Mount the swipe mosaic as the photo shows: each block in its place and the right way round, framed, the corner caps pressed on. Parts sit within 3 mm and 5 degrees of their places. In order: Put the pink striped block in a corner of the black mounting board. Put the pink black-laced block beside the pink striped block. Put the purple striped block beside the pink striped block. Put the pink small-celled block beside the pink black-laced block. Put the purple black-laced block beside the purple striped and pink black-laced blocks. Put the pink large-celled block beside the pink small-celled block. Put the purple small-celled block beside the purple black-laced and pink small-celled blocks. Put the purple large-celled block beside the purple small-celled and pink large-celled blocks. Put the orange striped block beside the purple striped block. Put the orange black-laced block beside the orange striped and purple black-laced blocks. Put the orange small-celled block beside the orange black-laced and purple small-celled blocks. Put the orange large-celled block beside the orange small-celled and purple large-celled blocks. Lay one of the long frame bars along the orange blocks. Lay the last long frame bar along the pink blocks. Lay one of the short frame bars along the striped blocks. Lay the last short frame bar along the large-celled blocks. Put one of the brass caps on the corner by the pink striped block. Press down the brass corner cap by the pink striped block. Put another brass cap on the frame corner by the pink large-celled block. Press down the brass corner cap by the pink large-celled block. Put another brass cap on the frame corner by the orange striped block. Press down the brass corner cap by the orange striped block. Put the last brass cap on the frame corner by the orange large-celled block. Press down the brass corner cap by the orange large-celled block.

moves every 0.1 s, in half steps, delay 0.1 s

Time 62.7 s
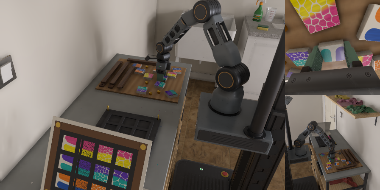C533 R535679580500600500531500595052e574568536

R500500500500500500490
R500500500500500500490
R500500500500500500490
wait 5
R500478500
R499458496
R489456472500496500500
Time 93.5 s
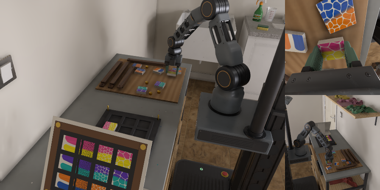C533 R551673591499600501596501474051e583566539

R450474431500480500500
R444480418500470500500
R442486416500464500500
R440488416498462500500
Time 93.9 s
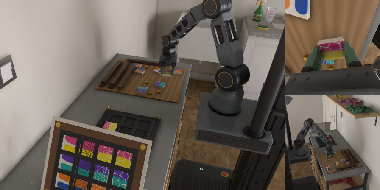C533 R540668575500600501600501491051e582561529

R440492416498460500500
R442494416500460500500
R442496418500462500500
R440496418498462502500
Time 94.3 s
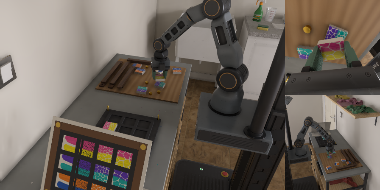C533 R528666556500600501598500520051e579559521

R440498416498460502500
R441498414500460500500
R440500416500460500500
R440502416498460500500
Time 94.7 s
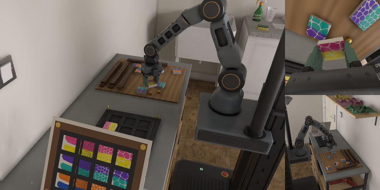C533 R515666538500600501588500548051e575559514

R440502418498460500500
R440502416500460502500
R440504418500462502500
R440504418498462500500
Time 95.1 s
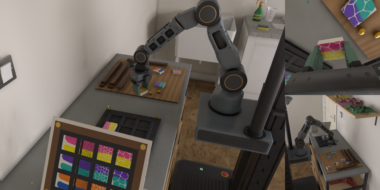C533 R502666519499600501570500571051e568562508

R440506416498460500500
R442508416500460500500
R442510418500462500500
R440512418498462502500
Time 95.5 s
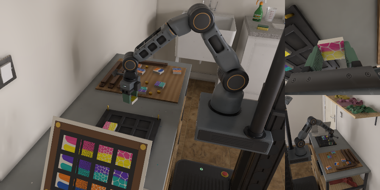C533 R490667501500600501546499589051e559567501

R442516418498468502500
R448518423500476502500
R457518440500486500500
R471516460500494500500
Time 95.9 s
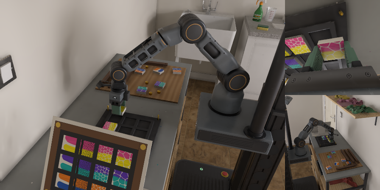C533 R478671483499600500526500597051e550575493

R484510480
hold
hold
hold
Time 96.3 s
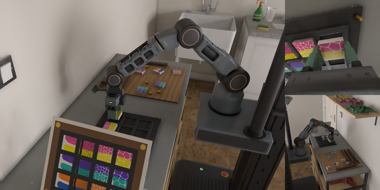C533 R475673480499600500524500597051e547579491

R500512500
R500524500
R500526500
R500520500500500500510
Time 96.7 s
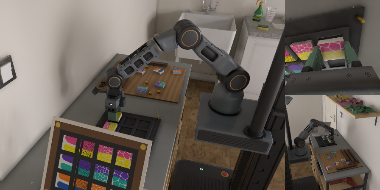C533 R475676480499600500524500597051e546580491

R500510500500500500507
R500504500
hold
hold
hold
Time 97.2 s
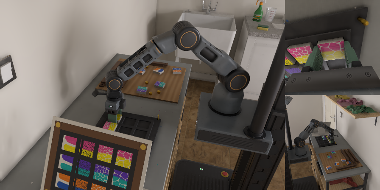C533 R475678480499600500524500597051e545582490

hold
hold
hold
hold
R500484502
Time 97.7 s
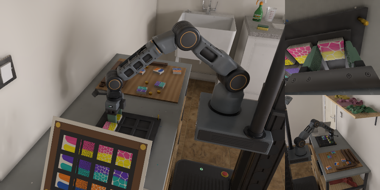C533 R475678480499600500524500597058e545582490

R503468504500500500504
R514460520
R529462540
R543468560500502500500
